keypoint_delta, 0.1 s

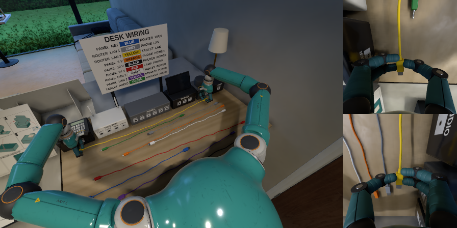R 226 713 815, 1 100 0, -51 1 86, 8, tips 0 -14 129, 12 10 130, -12 12 131. L -490 715 419, 0 100 1, 46 1 -89, 7, tips 0 14 130, 12 -9 130, -12 -12 131. Base. Camera 754, -1 72 69, 100 1 0

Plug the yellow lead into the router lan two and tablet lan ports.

R491483494499500508503500492t500517488i500488493m500485491 L509482503494500505505500496t500482488i500514492m500517491
